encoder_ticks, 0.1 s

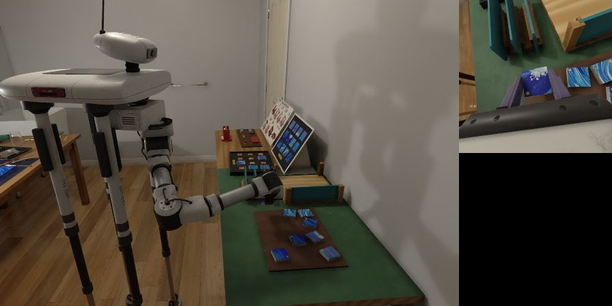R joints 66 73 -86 104 -67 78 -64, 694 39 88, -11 68 -72, 99 17 0, 49. Torso joints 680. Base. Camera 781 -1004 725, -21 90 -38, 97 22 -2
2798,2875,1073,3237,1288,2933,1317,49,680,0,0,2048

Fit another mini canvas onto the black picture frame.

2789,2914,1112,3308,1301,2893,1444,39,680,0,0,2048
